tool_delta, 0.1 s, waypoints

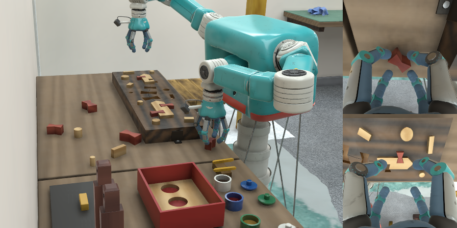R -121 416 1835, 1 100 1, 49 -1 87, 60, tips 0 -36 123, 36 0 123, 0 37 124, -37 0 124. L 137 564 1276, 1 100 0, -89 1 46, 39, tips 0 25 123, 28 0 123, 0 -27 123, -28 0 123. Base. Camera 599, 1 36 93, 100 -3 0

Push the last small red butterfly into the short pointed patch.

R500500501500500498499t500500500i501500501m500500500r500500500 L500500508500500500487t500492500i494500500m500507500r506500500 B500500500
